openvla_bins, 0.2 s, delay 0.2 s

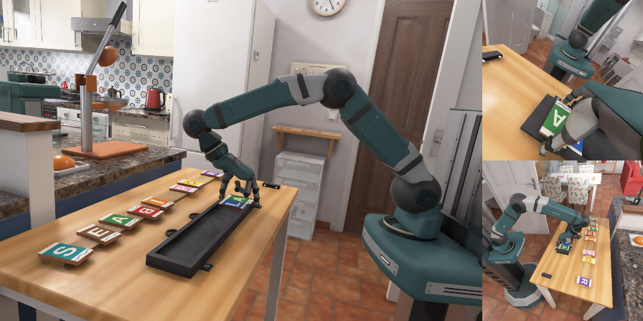R -5 107 841, -2 91 41, 94 16 -30, 62, tips 16 -6 125, 15 98 125, 6 44 65. Camera 308, 10 -97 -22

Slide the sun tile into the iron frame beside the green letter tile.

129 116 125 128 128 128 162 128 129 128 128 127 128 128 128 130
